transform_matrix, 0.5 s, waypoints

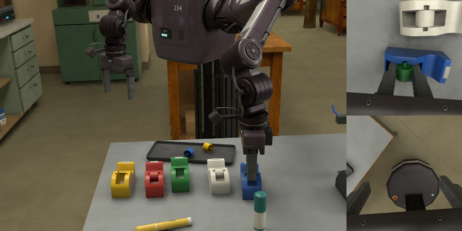R 440 51 149, 0 0 -100, 0 -100 0, 110. L 471 586 57, 0 0 -100, -77 -63 0, 24. Camera 1232 1105 554, -65 -67 -35, -70 71 -4
right matrix: 1.000 0.001 -0.002 0.440 0.001 -1.000 -0.003 0.051 -0.002 0.003 -1.000 0.149; gripper: 0.110
left matrix: 0.633 -0.774 0.003 0.471 -0.774 -0.633 -0.002 0.586 0.004 -0.001 -1.000 0.057; gripper: 0.024

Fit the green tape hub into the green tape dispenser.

right matrix: 1.000 0.000 -0.001 0.440 0.000 -1.000 -0.001 0.051 -0.001 0.001 -1.000 0.149
left matrix: 0.654 -0.751 0.091 0.492 -0.757 -0.648 0.087 0.550 -0.006 -0.126 -0.992 0.087; gripper: 0.014
